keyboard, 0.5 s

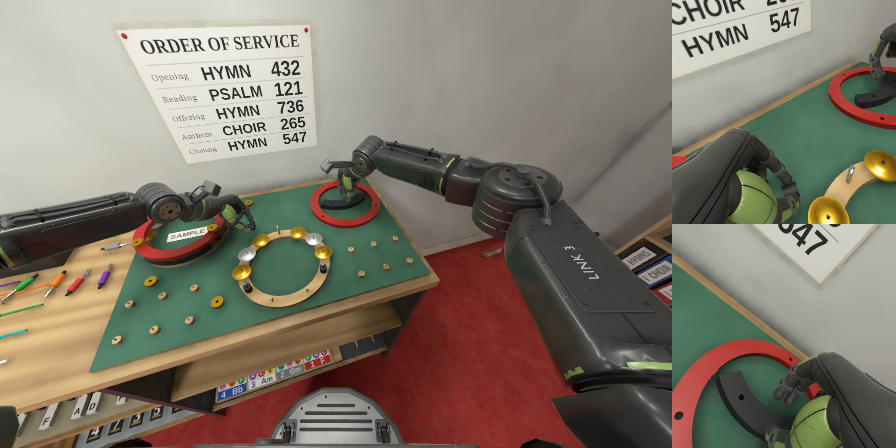R 33 456 578, -1 100 1, -30 -1 96, 28, tips 15 26 124, 23 68 125, 6 68 125, -10 40 66, -21 39 60. L -246 459 442, 45 89 -1, 0 -1 -100, 3, tips 15 -34 124, 16 -59 125, 7 -44 67, -10 -40 59, -21 -40 54. Base. Head 0 46. Camera 516, 0 72 70, 100 0 0

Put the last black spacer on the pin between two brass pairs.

R> x1 L> a2 r9 w6 i2 e2 j8 x3 thumb 0 -1 -1 index 0 1 -1 middle 0 -1 -2 ring -1 -2 -1 little 0 -1 -1
